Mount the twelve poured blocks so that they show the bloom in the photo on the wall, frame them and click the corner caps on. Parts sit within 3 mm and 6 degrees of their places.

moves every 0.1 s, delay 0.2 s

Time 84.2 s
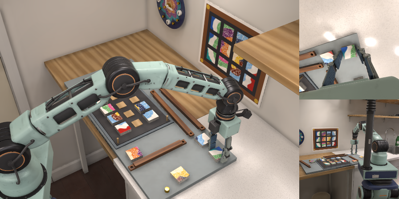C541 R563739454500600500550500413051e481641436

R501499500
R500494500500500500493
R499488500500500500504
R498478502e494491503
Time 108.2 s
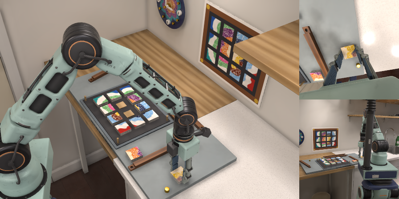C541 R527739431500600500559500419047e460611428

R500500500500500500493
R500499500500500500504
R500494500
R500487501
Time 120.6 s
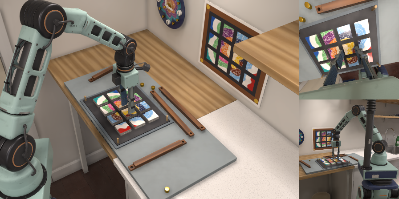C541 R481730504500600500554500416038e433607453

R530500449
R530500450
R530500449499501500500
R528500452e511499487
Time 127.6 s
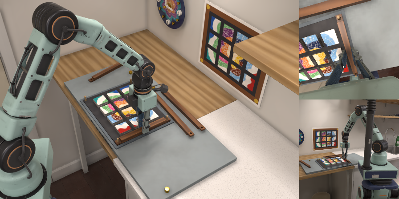C541 R495736483500600500554500416019e441607447

hold
hold
R500498500
R500492500
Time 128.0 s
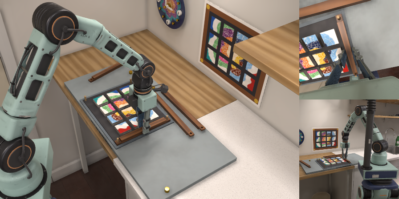C541 R495736483500600500554500416023e441607447

R500484500
R500476500
R500472500
R500477500
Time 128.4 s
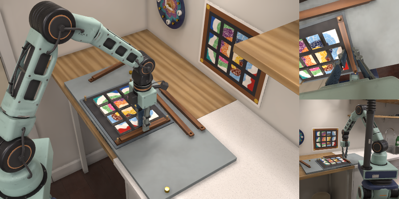C541 R495732483500600500554500416023e440606446

R500485500
R500493500
R500498500
hold
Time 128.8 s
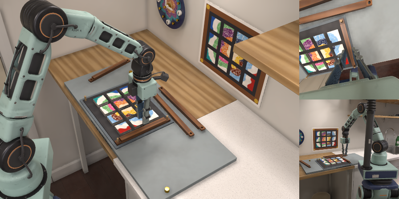C541 R495723483500600500554500416023e436602442

hold
B500501500
B501506500
B503514500
B505522500
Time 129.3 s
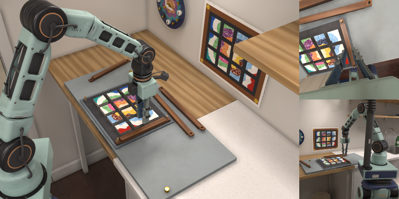C541 R495723484500600500554500416023e436602442

B507527500
B507529500
B507528500
B506525500
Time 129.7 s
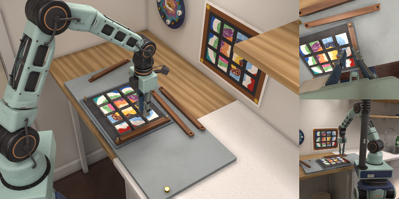C541 R496723494500600500554500416023e437602451

B504518500
B502510500
hold
hold
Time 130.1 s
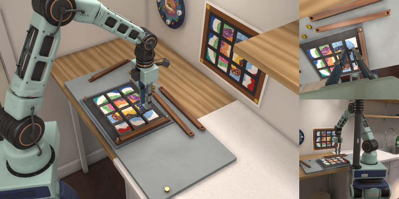C541 R497723504500600499554499416023e438602462

hold
hold
hold
R497500506500500500508
R493500514500499500500
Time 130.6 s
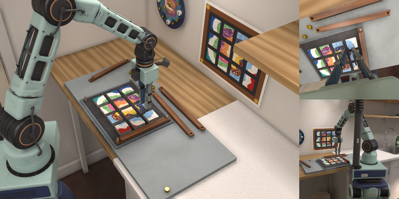C541 R497723504500600500554500416023e438602462

R486500526500498500500
R480500537500497500500
R476500545500497500500
R473501550500496500500
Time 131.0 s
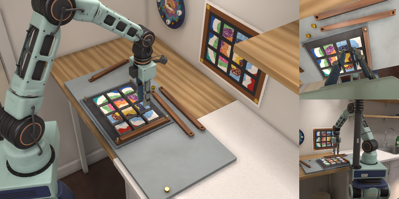C541 R494723510500600500556500417031e437603465

R472500552500496500500
R472500551500496500500
R472500552501496500500
R472500552501496500500
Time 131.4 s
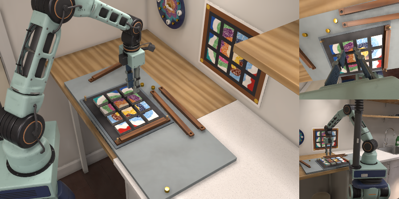C541 R483723531500600499560499420031e434607474

R472500551500497500500
R472501551501497500500
R472501552501496500500
R473501551501496500500
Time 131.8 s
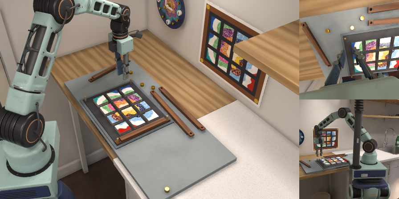C541 R471723554500600499564499423031e432615486

R475503548501496500500
R477508542501497500500
R484517530501498500500
R491524519
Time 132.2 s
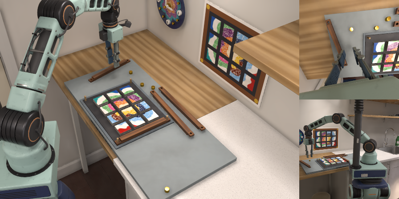C541 R460723576500600499568499427031e429627498

R496521509501499500500
R499514503
R500507500
hold
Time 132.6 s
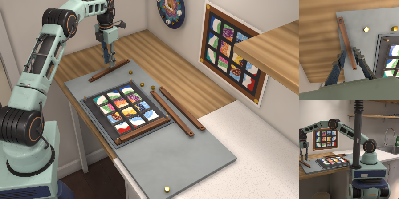C541 R455732585500600499570499428031e428638505

hold
hold
R501505499
R501510499500500501500e498504503
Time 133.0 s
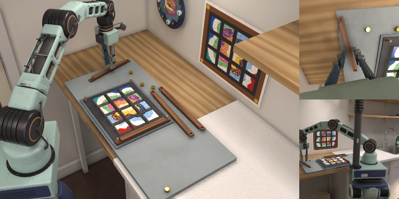C541 R455734586500600500570500429031e428639505

R500511500e498505503
R500509501
R500506500
R500503500500500500482
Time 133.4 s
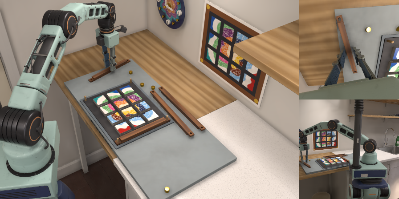C541 R455737585499600500570500429031e427640506

hold
R500500500
hold
hold
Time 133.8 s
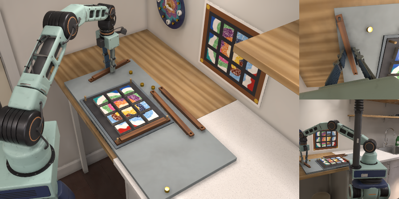C541 R455739585499600500570500429022e428641507

hold
R500499500
R500494500500500500490
R500487499
R500476496500501500500
